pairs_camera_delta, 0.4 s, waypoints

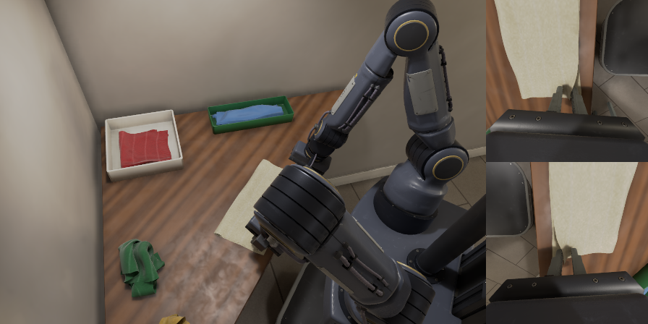R 170 39 1086, -28 51 81, -88 -47 -1, 17. L 42 221 936, -24 47 85, 75 64 -15, 17. Base. Camera 889, 4 -62 -78

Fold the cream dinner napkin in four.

R: position x=+21 y=+6 z=-5 rotation rx=-0.1 ry=-0.1 rz=+0.1 | L: position x=+15 y=+11 z=-8 | base forward=+0 left=+0 turn_left=+0.0
